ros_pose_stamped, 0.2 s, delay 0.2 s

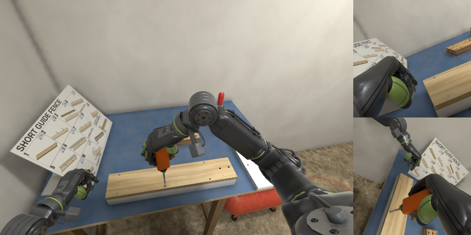R 393 -137 1029, 4 0 -100, 46 89 2, 33, tips -4 20 122, 20 65 124, 4 71 125, -13 79 122, -28 68 109. L 507 73 908, 30 -47 -83, -85 26 -46, 0, tips 21 -44 80, 17 -48 124, 6 -44 75, -10 -40 66, -22 -38 59. Base. Camera 99 -40 1448, 69 -35 -63, -45 -89 0
right_pose: {position: {x: 0.3926, y: -0.1367, z: 1.0288}, orientation: {x: 0.238, y: 0.971, z: 0.005, w: 0.018}}
right_gripper: {position: 0.0329}
right_thumb: {thumb_x: -0.0037, thumb_y: 0.0200, thumb_z: 0.1216}
right_index: {index_x: 0.0197, index_y: 0.0646, index_z: 0.1237}
right_middle: {middle_x: 0.0044, middle_y: 0.0712, middle_z: 0.1245}
right_ring: {ring_x: -0.0129, ring_y: 0.0787, ring_z: 0.1219}
right_little: {little_x: -0.0278, little_y: 0.0682, little_z: 0.1094}
left_pose: {position: {x: 0.5068, y: 0.0733, z: 0.9079}, orientation: {x: 0.534, y: -0.793, z: 0.291, w: 0.004}}
left_gripper: {position: 0.0000}
left_thumb: {thumb_x: 0.0212, thumb_y: -0.0443, thumb_z: 0.0804}
left_index: {index_x: 0.0174, index_y: -0.0476, index_z: 0.1241}
left_middle: {middle_x: 0.0061, middle_y: -0.0436, middle_z: 0.0747}
left_ring: {ring_x: -0.0098, ring_y: -0.0402, ring_z: 0.0664}
left_little: {little_x: -0.0223, little_y: -0.0385, little_z: 0.0594}
base: {forward: 0.0000, left: 0.0000, turn_left: 0.000}

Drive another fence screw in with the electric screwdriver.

right_pose: {position: {x: 0.3918, y: -0.1363, z: 1.0217}, orientation: {x: 0.238, y: 0.971, z: 0.006, w: 0.018}}
right_gripper: {position: 0.0159}
right_thumb: {thumb_x: 0.0103, thumb_y: 0.0680, thumb_z: 0.1026}
right_index: {index_x: 0.0200, index_y: 0.0427, index_z: 0.1146}
right_middle: {middle_x: 0.0047, middle_y: 0.0564, middle_z: 0.1201}
right_ring: {ring_x: -0.0127, ring_y: 0.0729, ring_z: 0.1215}
right_little: {little_x: -0.0278, little_y: 0.0680, little_z: 0.1094}
left_pose: {position: {x: 0.5068, y: 0.0734, z: 0.9079}, orientation: {x: 0.535, y: -0.793, z: 0.291, w: 0.005}}
left_thumb: {thumb_x: 0.0217, thumb_y: -0.0444, thumb_z: 0.0800}
left_index: {index_x: 0.0166, index_y: -0.0472, index_z: 0.1246}
left_middle: {middle_x: 0.0061, middle_y: -0.0430, middle_z: 0.0749}
left_ring: {ring_x: -0.0099, ring_y: -0.0403, ring_z: 0.0667}
left_little: {little_x: -0.0218, little_y: -0.0384, little_z: 0.0601}
base: {forward: -0.0001, left: 0.0000, turn_left: -0.001}
